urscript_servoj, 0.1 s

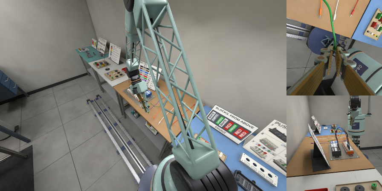R joints -3 43 116 -9 58 65, 522 -21 204, -58 -15 -80, -63 -53 57, 8. Torso joints 228. Base. Head -20 44. Camera 57 182 861, 67 -25 -70, -34 -94 0
servoj([-0.0454, 0.7584, 2.0166, -0.1521, 1.0089, 1.1258])
rq_move(243)
set_torso([0.228])
set_base([0.000, 0.000, 0.0000])
set_head([-0.3506, 0.7692])

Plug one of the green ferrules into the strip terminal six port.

servoj([-0.1155, 0.7596, 1.9760, -0.3169, 0.9172, 1.3397])
rq_move(254)
set_base([0.000, 0.000, 0.0003])
